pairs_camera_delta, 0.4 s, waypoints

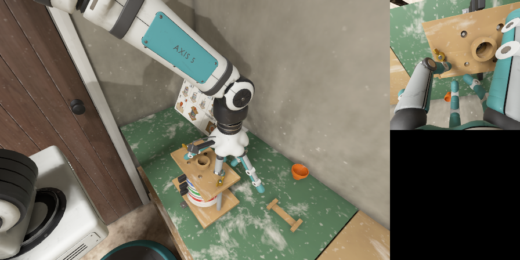R 92 105 551, 6 75 66, 51 -59 63, 35, tips 0 -25 146, 113 -37 129, 16 21 146, -15 21 147, -111 -36 131. Base. Camera 645, -6 -75 -66

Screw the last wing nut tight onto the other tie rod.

position x=-8 y=+4 z=-13 rotation rx=-1.1 ry=-11.5 rz=-10.1 grip=+1 thumb thumb_x=+0 thumb_y=+0 thumb_z=+0 index index_x=+0 index_y=+0 index_z=+0 middle middle_x=+0 middle_y=+0 middle_z=+0 ring ring_x=+1 ring_y=+0 ring_z=+0 little little_x=-2 little_y=-1 little_z=-2 | base forward=+0 left=+0 turn_left=+0.0
